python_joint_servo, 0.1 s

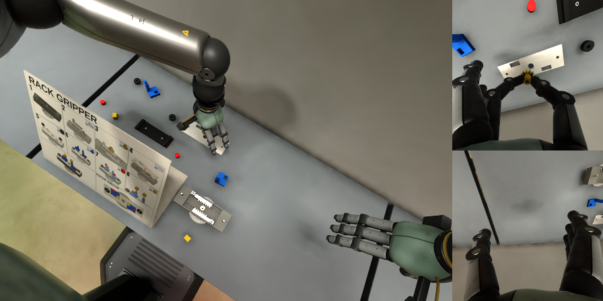R joints 153 66 -146 117 -84 21 40, 424 -419 1152, -1 0 -100, 0 100 0, 126, tips 0 -75 145, 23 74 147, 0 74 147, -23 74 147. L joints 91 11 -110 80 -71 3 46, 556 38 941, 1 1 -100, 41 91 2, 8, tips 0 13 144, 23 -80 144, 0 -12 146, -23 -82 144. Torso joints 834. Base. Camera 274 -121 1582, 37 10 -93, 51 -85 11
right.servo_j([2.665, 1.146, -2.556, 2.036, -1.464, 0.370, 0.701])
right.gripper.move(0.126)
right.move_thumb(0.000, -0.075, 0.145)
right.move_index(0.023, 0.074, 0.147)
right.move_middle(0.000, 0.074, 0.147)
right.move_ring(-0.023, 0.074, 0.147)
left.servo_j([1.585, 0.187, -1.916, 1.397, -1.237, 0.052, 0.797])
left.gripper.move(0.008)
left.move_thumb(0.000, 0.013, 0.144)
left.move_index(0.023, -0.080, 0.144)
left.move_middle(0.000, -0.012, 0.146)
left.move_ring(-0.023, -0.082, 0.144)
torso.move(0.834)
base.move(0.000, 0.000, 0.000)

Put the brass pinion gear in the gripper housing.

right.servo_j([2.670, 1.146, -2.563, 2.038, -1.460, 0.370, 0.702])
left.servo_j([1.626, 0.099, -1.940, 1.486, -1.210, 0.068, 0.883])
left.gripper.move(0.000)
left.move_thumb(0.000, 0.001, 0.139)
left.move_index(0.023, -0.078, 0.145)
left.move_middle(0.000, 0.007, 0.138)
left.move_ring(-0.023, -0.079, 0.144)
